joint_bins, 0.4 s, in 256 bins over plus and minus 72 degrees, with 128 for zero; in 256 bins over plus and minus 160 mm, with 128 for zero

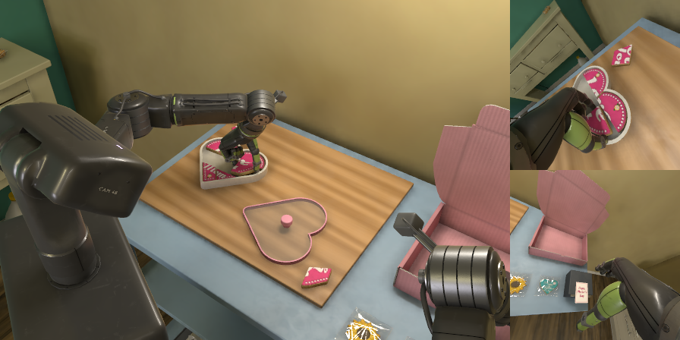R joints 107 63 -73 108 -99 91 -136, 480 -288 289, 1 1 -100, 100 0 1, 96, tips 15 -12 123, 21 106 124, 4 106 125, -13 107 122, -28 104 102. L joints 76 57 -76 86 66 -111 141, 482 422 44, 10 -17 -98, 44 -88 20, 37, tips 15 -12 124, 15 -83 126, 6 -45 64, -10 -42 57, -21 -42 52. Torso joints 387. Base. Camera 46 -480 903, 34 67 -66, 88 -47 -1

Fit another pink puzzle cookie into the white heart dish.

128 128 128 128 128 128 128 255 128 128 128 128 128 128 128 128 128 128 128 128 128 128 128 128 127 128 128 128 128 129 121 128 136 128 128 120 128 128 128 130 128 128 128 128 128 129 128 128 128 128
